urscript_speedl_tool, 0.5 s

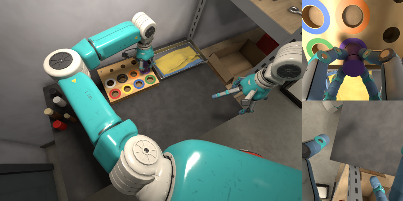R 344 471 222, 0 100 1, 0 -1 100, 92, tips 0 -53 123, 96 0 108, 0 52 123, -96 0 109. L -10 565 441, 1 100 0, -94 1 33, 27, tips 0 22 123, 19 0 124, 0 -18 123, -21 0 123. Base. Camera 642, 3 91 40, 100 -4 0

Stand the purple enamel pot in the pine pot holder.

speedl(in_tool([0.000, 0.000, 0.000, 0.00, 0.00, 0.00]), a=5) # right
rq_move(68) # right
set_thumb([0.000, 0.000, 0.000]) # right
set_index([0.000, 0.000, 0.000]) # right
set_middle([0.000, 0.000, 0.000]) # right
set_ring([0.000, 0.000, 0.000]) # right
speedl(in_tool([0.001, 0.000, 0.017, 0.00, 0.00, 0.00]), a=5) # left
rq_move(231) # left
set_thumb([0.000, 0.000, 0.000]) # left
set_index([0.000, 0.000, 0.000]) # left
set_middle([0.000, 0.000, 0.000]) # left
set_ring([0.000, 0.000, 0.000]) # left
set_base([0.000, 0.000, 0.000])
